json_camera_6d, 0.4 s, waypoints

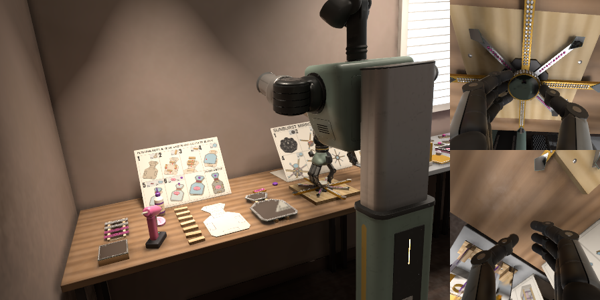R 674 55 1609, 10 97 24, -90 -2 44, 21, tips 0 -20 145, 23 18 146, 0 18 146, -23 19 147. L 456 146 1489, 10 97 24, 95 -17 27, 52, tips 0 33 144, 23 -29 146, 0 -36 147, -23 -28 146. Base. Camera 605, -10 -96 -25
{"right": {"position": [0.674, 0.055, 1.609], "rotation": [-0.433, 0.258, -0.864, -0.896, -0.021, 0.443], "gripper": 0.021, "thumb": [0.000, -0.020, 0.145], "index": [0.023, 0.018, 0.146], "middle": [0.000, 0.018, 0.146], "ring": [-0.023, 0.019, 0.147]}, "left": {"position": [0.456, 0.146, 1.489], "rotation": [-0.301, -0.200, 0.932, 0.948, -0.165, 0.271], "gripper": 0.052, "thumb": [0.000, 0.033, 0.144], "index": [0.023, -0.029, 0.146], "middle": [0.000, -0.036, 0.147], "ring": [-0.023, -0.028, 0.146]}, "base": [0.000, 0.000, 0.000]}

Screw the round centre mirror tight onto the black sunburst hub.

{"right": {"position": [0.674, 0.055, 1.609], "rotation": [-0.433, 0.259, -0.863, -0.896, -0.020, 0.444], "gripper": 0.021, "thumb": [0.000, -0.021, 0.145], "index": [0.023, 0.018, 0.146], "middle": [0.000, 0.019, 0.146], "ring": [-0.023, 0.018, 0.147]}, "left": {"position": [0.455, 0.148, 1.488], "rotation": [0.509, -0.253, 0.823, 0.856, 0.047, -0.514], "gripper": 0.037, "thumb": [0.000, 0.018, 0.141], "index": [0.023, -0.023, 0.145], "middle": [0.000, -0.022, 0.145], "ring": [-0.023, -0.022, 0.145]}, "base": [0.000, 0.000, 0.000]}
